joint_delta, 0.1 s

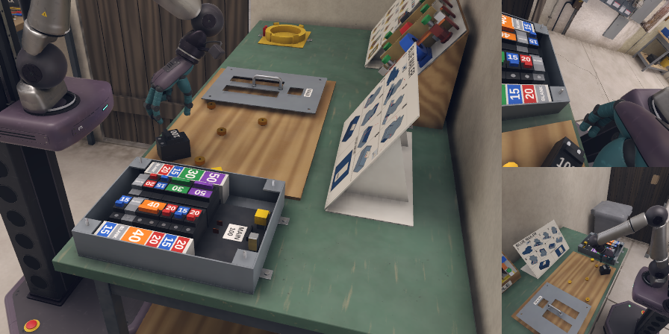R joints -10 22 5 104 -20 87 157, 396 9 135, 1 0 -100, -70 -71 0, 58, tips 15 10 124, 24 83 125, 6 83 125, -10 40 66, -22 39 59. Torso joints 671. Base. Camera 844 -919 672, -21 80 -56, 96 26 1

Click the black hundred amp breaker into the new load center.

R496502496498535518541500t500500500i500501500m500500500r500500500l500500500 B500500500
